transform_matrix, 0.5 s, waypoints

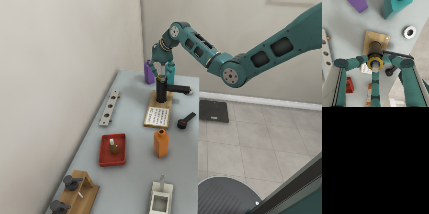R 592 -4 172, 0 0 -100, -95 -32 0, 41, tips 0 -29 152, 24 14 152, -25 14 152. Base. Camera 90 520 713, 48 -50 -72, -71 -71 1
matrix: 0.316 -0.949 0.004 0.592 -0.949 -0.316 -0.003 -0.004 0.004 -0.003 -1.000 0.172; gripper: 0.041; thumb: 0.000 -0.029 0.152; index: 0.024 0.014 0.152; middle: -0.025 0.014 0.152
base: 0.000 0.000 0.000

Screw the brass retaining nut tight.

matrix: 0.988 -0.152 0.001 0.592 -0.152 -0.988 -0.005 -0.005 0.002 0.005 -1.000 0.172; gripper: 0.047; thumb: 0.000 -0.031 0.152; index: 0.026 0.015 0.152; middle: -0.026 0.015 0.152
